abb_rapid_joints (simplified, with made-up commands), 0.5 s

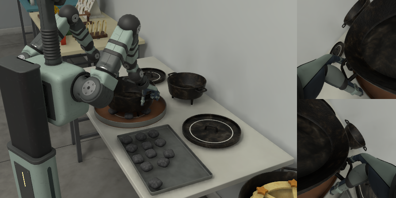R joints 139 -2 22 121 28 15 23, 494 -140 855, -1 0 -100, 98 -19 -1, 80, tips 13 -7 104, 20 85 105, 5 86 105, -8 34 56. L joints 135 -8 -8 109 -15 10 -5, 552 175 857, 0 1 -100, -98 19 0, 81, tips 12 7 104, 20 -87 105, 5 -85 105, -9 -34 55. Torso joints 659. Base. Camera -739 -1085 1675, 70 54 -46, 61 -79 0
T_ROB_R: MoveAbsJ [138.6,-1.5,21.7,121.0,28.4,14.9,23.4], v10, fine, tool0;
T_ROB_R: g_MoveTo 79.8;
T_ROB_R: Set_thumb [12.8,-6.9,104.4];
T_ROB_R: Set_index [19.8,85.5,105.5];
T_ROB_R: Set_middle [5.1,85.7,105.3];
T_ROB_R: Set_ring [-8.3,33.5,55.5];
T_ROB_L: MoveAbsJ [135.5,-8.3,-7.9,108.7,-15.5,10.1,-4.7], v10, fine, tool0;
T_ROB_L: g_MoveTo 80.6;
T_ROB_L: Set_thumb [12.4,7.2,104.2];
T_ROB_L: Set_index [19.6,-87.4,104.9];
T_ROB_L: Set_middle [5.3,-85.2,105.4];
T_ROB_L: Set_ring [-8.7,-34.1,55.4];
Set_torso [658.7];
Set_base [0.0,0.0,0.0];

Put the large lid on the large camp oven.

T_ROB_R: MoveAbsJ [147.2,7.4,16.9,121.5,23.4,9.2,9.2], v150, fine, tool0;
T_ROB_R: g_MoveTo 58.6;
T_ROB_R: Set_thumb [13.0,8.9,104.7];
T_ROB_R: Set_index [19.8,86.9,104.4];
T_ROB_R: Set_middle [5.1,70.2,105.3];
T_ROB_R: Set_ring [-8.8,34.0,55.4];
T_ROB_L: MoveAbsJ [143.8,-4.6,-11.9,108.8,-17.4,1.5,-6.4], v150, fine, tool0;
T_ROB_L: Set_thumb [12.4,10.2,103.2];
T_ROB_L: Set_index [20.6,-88.7,104.8];
T_ROB_L: Set_middle [5.3,-89.2,105.4];
T_ROB_L: Set_ring [-8.7,-34.1,55.0];
